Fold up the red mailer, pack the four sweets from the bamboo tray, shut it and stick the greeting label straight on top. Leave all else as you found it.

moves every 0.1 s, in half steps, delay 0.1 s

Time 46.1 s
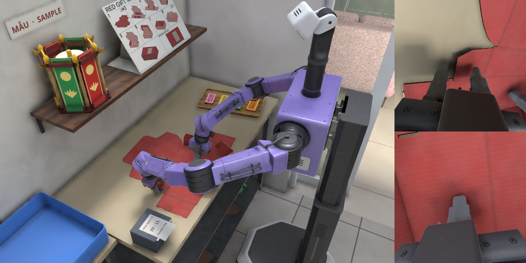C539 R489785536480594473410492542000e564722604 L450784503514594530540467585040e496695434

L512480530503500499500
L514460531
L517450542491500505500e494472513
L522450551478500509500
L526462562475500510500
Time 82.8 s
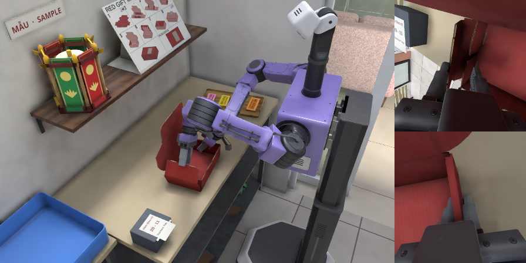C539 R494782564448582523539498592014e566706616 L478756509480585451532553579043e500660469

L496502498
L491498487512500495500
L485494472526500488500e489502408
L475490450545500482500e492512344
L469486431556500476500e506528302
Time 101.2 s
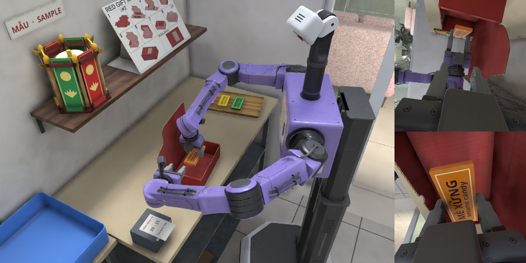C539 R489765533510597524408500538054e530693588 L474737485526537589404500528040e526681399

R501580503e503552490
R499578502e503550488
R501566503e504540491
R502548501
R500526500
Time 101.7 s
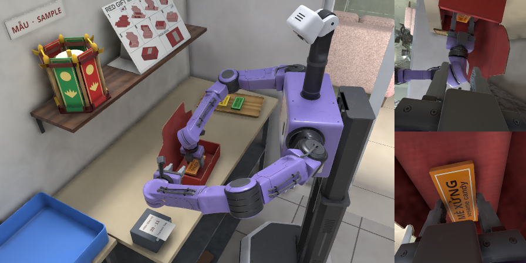C539 R489781534510596524407500537054e530703586 L474737485526537589404500528040e526680399

hold
R500502500
hold
hold
R500500500500500500514
hold
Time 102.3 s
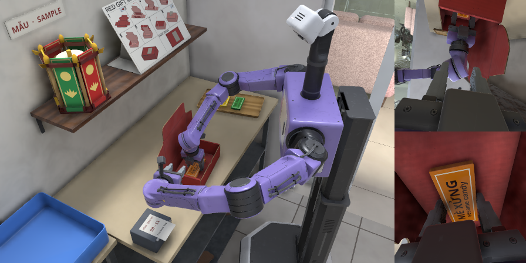C539 R489785534509597524407500537054e531705586 L474737485526537589404500528040e526680399

hold
hold
R502486501
R502462501
R501426503e497458516
R502390505e497440523
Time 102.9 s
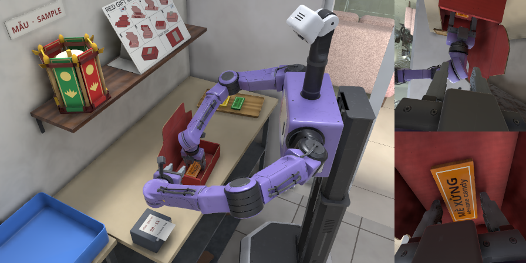C539 R489782534509597524407500537068e530703586 L474737485526537589404500528040e526680399

R513384529e509434549
R532408571e527444582
R547446612e549460613
R557478637e566478624
R562496646e581490622
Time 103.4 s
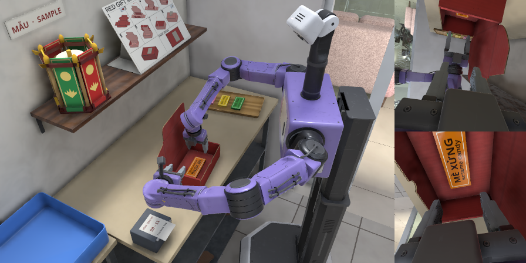C539 R493762544509597524407499537068e534691600 L474737485526537589404500528040e526680399

R564504647e596498618
R566504646e604502607
R569504645502498496500e616502599
R571504646e628504589
R572504644e636504578
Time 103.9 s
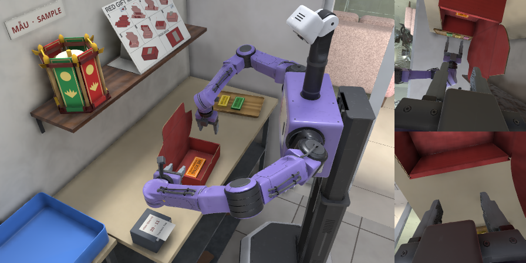C539 R507762576509597524407499537068e555690625 L474737485526537589404500528040e526680399

R572504644503500499500e639508562
R574504643
R574504645
R574504645503498499500
R572504644
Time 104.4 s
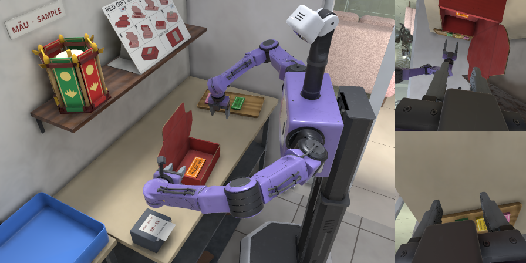C539 R523763607509597524407500536068e586691639 L474737485526537589404500528040e526680399

R572504644
R572504644
R574506643
R572504640
R569504636503498499500
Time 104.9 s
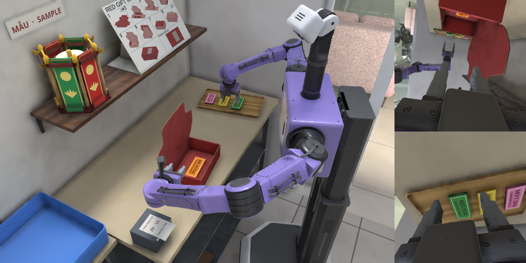C539 R538764639509596525406500535068e614691639 L474737485526537589404500528040e526680399

R560502618
R548502593
R531500560
R515500529
hold
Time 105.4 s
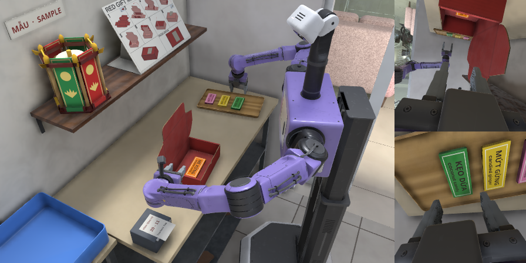C539 R550764663509596525406500534068e626692635 L474737485526537589404500528040e526680399

hold
hold
R497526496492500503500 L500500500
R495554496484498505500
R495580493480498508500
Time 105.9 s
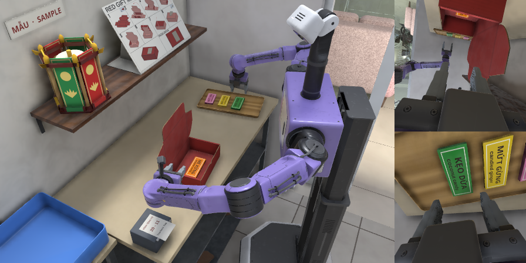C539 R551767664509597523406500534068e626692635 L474737485526537589404500528040e526680399

R493588492481496506500
R495582493487498505500
R497566496
R501538498
R501516498
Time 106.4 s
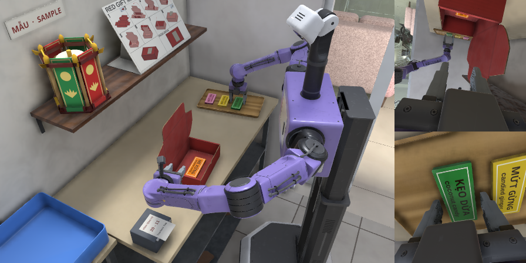C539 R550784663505599513406501533068e621693637 L474737485526537589404500528040e526680399

hold
hold
R500500500
R500500500500500500479
hold
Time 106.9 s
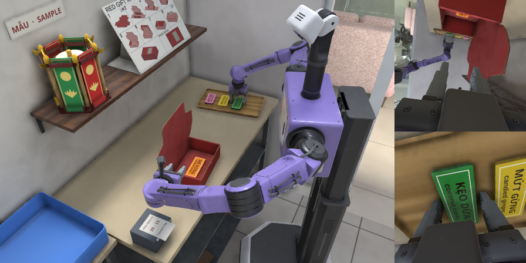C539 R550785663505599513406500533068e620693637 L474737485526537589404500528040e526680399

hold
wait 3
R500496500500500500490
R500474500
R495448493
R480436459
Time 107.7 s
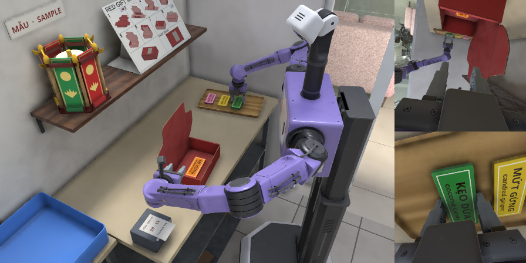C539 R550783663505599513406500533054e621693637 L474737485526537589404500528040e526680399

R462440419
R443456385500502500500
R434468367
R429476358
R430480357
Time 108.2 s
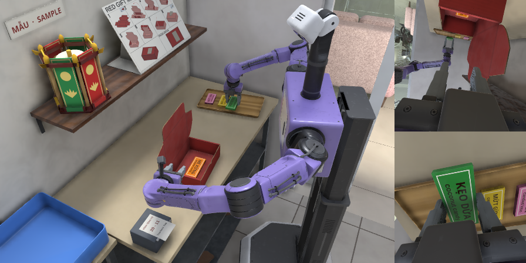C539 R540772642505599514406500534054e619693638 L474737485526537589404500528040e526680399

R430480357498502499500
R430480357
R430480357
R432480357500502500500e372496488
R432480357e368498478
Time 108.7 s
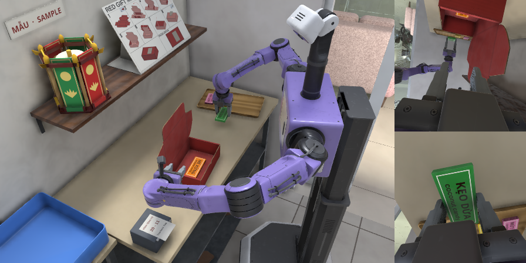C539 R524768611505599513406500535054e596691640 L474737485526537589404500528040e526680399

R432478357
R430478357
R430480357499502502500
R430484357e369492427
R433490356e376498412
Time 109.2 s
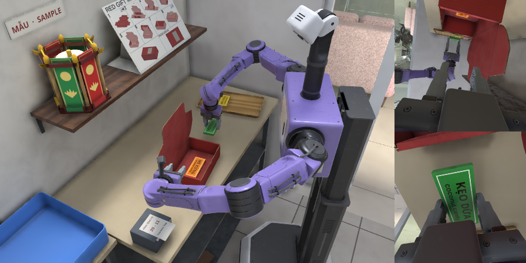C539 R509763579506599514407500536054e565689632 L474737485526537589404500528040e526680399

R436494353497502501500e386498402
R438498354e394498390
R438498358e410502389
R441498366e425506390
R454500390e442508400
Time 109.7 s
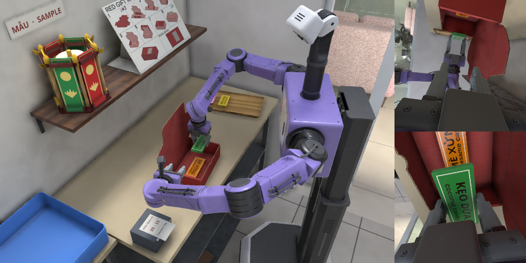C539 R495762547506599513407501537054e540688610 L474737485526537589404500528040e526680399

R466500419e463504426
R480500455e479506456
hold
hold
hold
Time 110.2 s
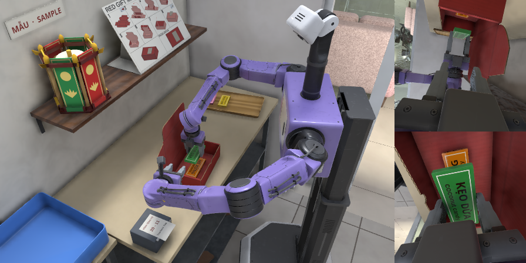C539 R489762533505599513407500537054e532689595 L474737485526537589404500528040e526680399

hold
hold
hold
R500524500
R500550500
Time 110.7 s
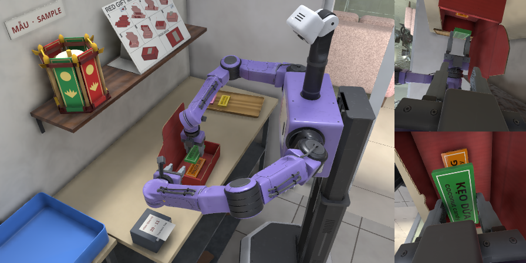C539 R489762534505599513407500537054e532690595 L474737485526537589404500528040e526680399

R500578500
R500586500e499552488
R500580500
R500562500
R500536500
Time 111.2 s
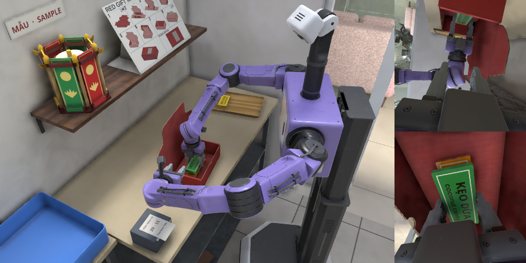C539 R489779533506599513407500537054e531698593 L474737485526537589404500528040e526680399

R500516500
hold
hold
hold
R502500501500500500514
hold
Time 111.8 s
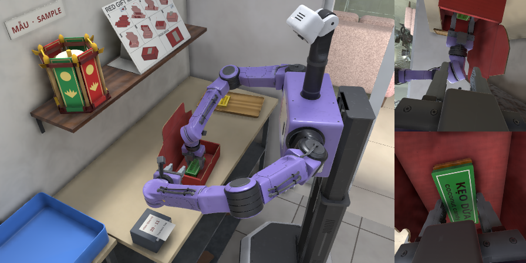C539 R489782534505599513407500537054e532700592 L474737485526537589404500528040e526680399

hold
hold
R500496500
R500474500
R499444502e498472508
R504408511e504452524
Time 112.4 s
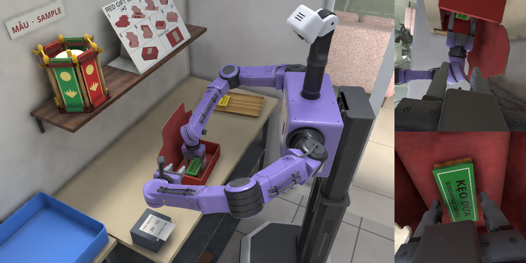C539 R489780534505599513407500537068e532699592 L474737485526537589404500528040e526680399

R510388525e513438542
R528408565e531444569
R545444604e554466600
R558480636e576482617
R562496646e591492618
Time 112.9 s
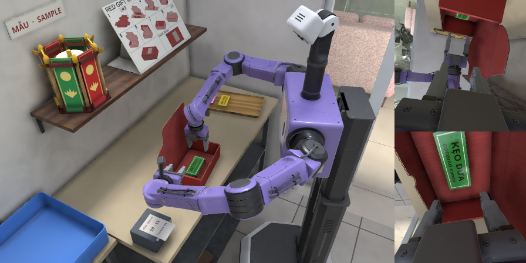C539 R494762546504599513407499537068e536689604 L474737485526537589404500528040e526680399

R563502649e602498610
R559502647e613506602
R554504649e619510589
R550506652
R547506654
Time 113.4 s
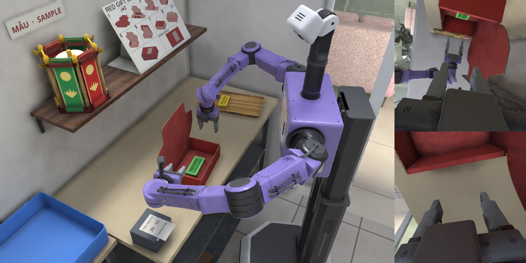C539 R506762578504599512407500537068e559689628 L474737485526537589404500528040e526680399

R544506655
R542506654
R542506654
R542506654
R543506657503498499500
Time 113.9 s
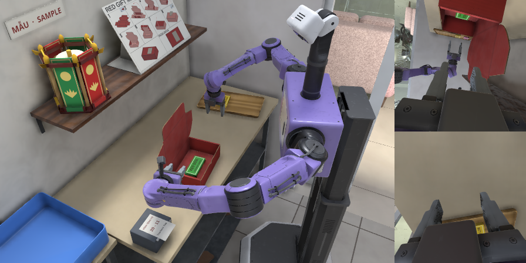C539 R516763612505599512407500537068e585690639 L474737485526537589404500528040e526680399

R544506655
R542506654
R541506654500500500500
R541504654
R541504649
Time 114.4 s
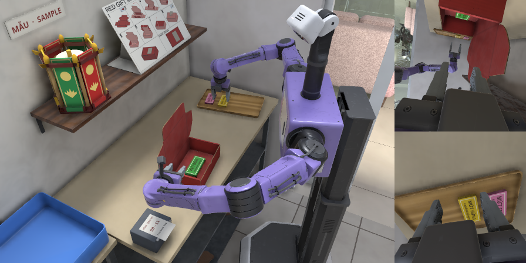C539 R525764646505599512407500536068e603691640 L474737485526537589404500528040e526680399

R539504639
R531504613
R523502585
R512500548
hold
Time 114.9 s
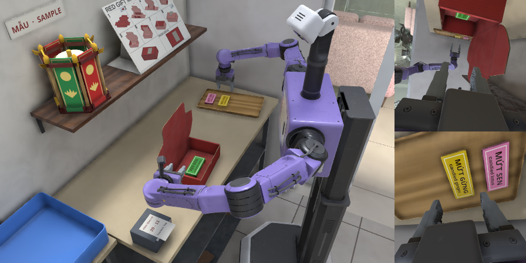C539 R532765672505599512407501536068e607692640 L474737485526537589404500528040e526680399

hold
hold
R495524491494496504497
R491552482486492506500
R489578477481488506500
R488586479481490506500
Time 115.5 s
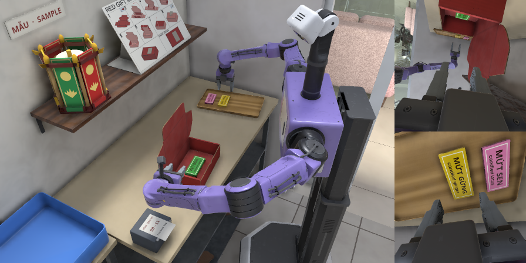C539 R532769672503600509406500534065e606692640 L474737485526537589404500528040e526680399

R492580485487492505500
R495564491
R499538497
R501518498
hold
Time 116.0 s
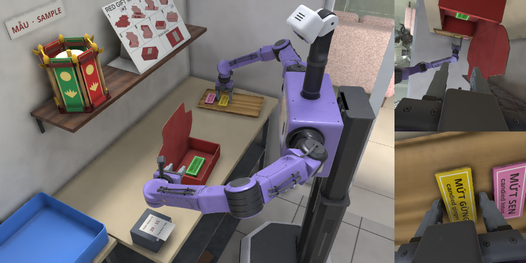C539 R530785669501600500404501529065e599693640 L474737485526537589404500528040e526680399

hold
hold
R500500500499500502480
hold
hold
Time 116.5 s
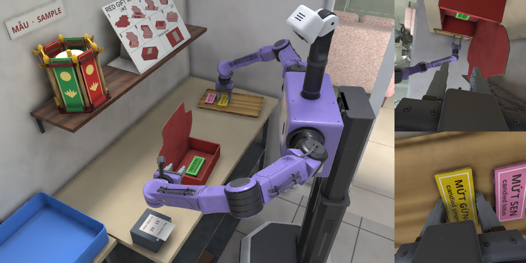C539 R530785669500600500404500529051e599693640 L474737485526537589404500528040e526680399

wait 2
R500500500500500500493
R500494500
R500474500
R497450492
R490438457500502500500
R478440413
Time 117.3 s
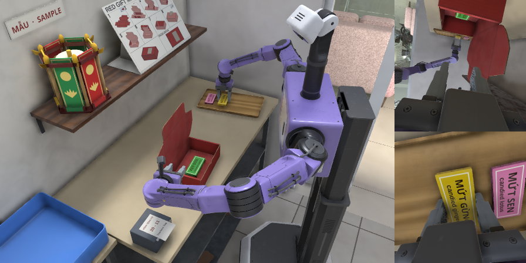C539 R530782669499600500404499529051e602692640 L474737485526537589404500528040e526680399

R470454376501504498500
R463466357
R461476347
R460478345498502499500
R461480343
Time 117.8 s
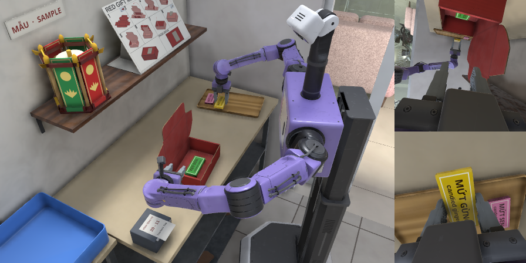C539 R523772644500600501405499531051e604692640 L474737485526537589404500528040e526680399

R461480343498504499500
R461480343
R461480343498504499500
R462480346e405486485 Le500500500
R462478346497504501500e398484477
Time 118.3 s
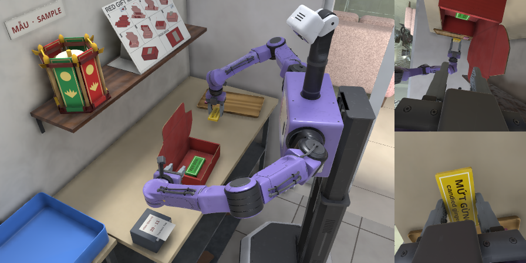C539 R515767610500600501406500533051e589689640 L474737485526537589404500528040e526680399

R462480346e392486467
R460480345e382480454
R456486345498502499500e376480439
R451490347e376484426
R443496347e379488411
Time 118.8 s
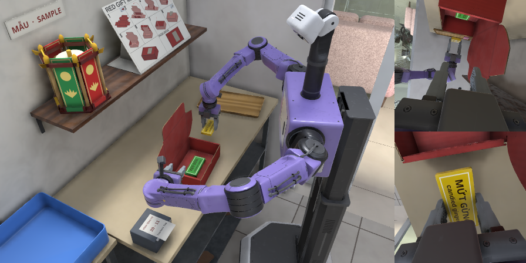C539 R506763576500600500406500535051e565685631 L474737485526537589404500528040e526680399

R440498350499502502500e387492400
R440500355499502502500e397500392
R444502364e414506393
R454502389499502502500
R467502417
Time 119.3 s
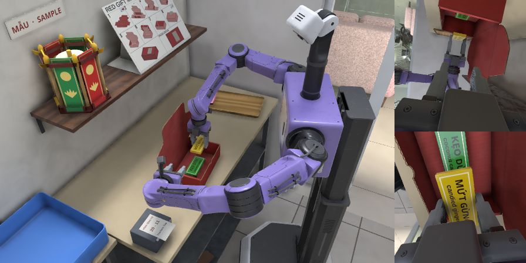C539 R493763544501600501407500537051e540683609 L474737485526537589404500528040e526680399

R481500453
hold
hold
hold
hold
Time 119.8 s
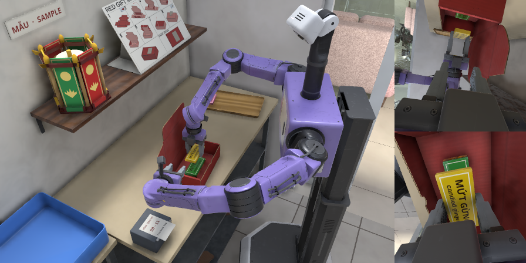C539 R489763533500600500407500538051e534684600 L474737485526537589404500528040e526680399

R500520500
R500542500
R499566502e495542496
R499576502
R499570502
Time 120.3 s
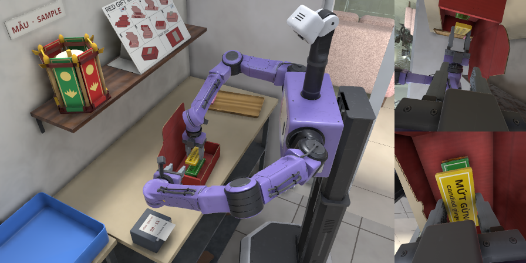C539 R489769533500600500407500537051e534687599 L474737485526537589404500528040e526680399

R500554500
R500530500
hold
hold
hold
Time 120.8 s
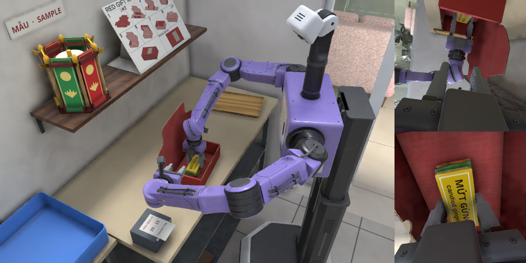C539 R489780533500600500407500537051e533693597 L474737485526537589404500528040e526680399

R500500500
R500500500500500500517
hold
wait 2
R500496500
R500474500
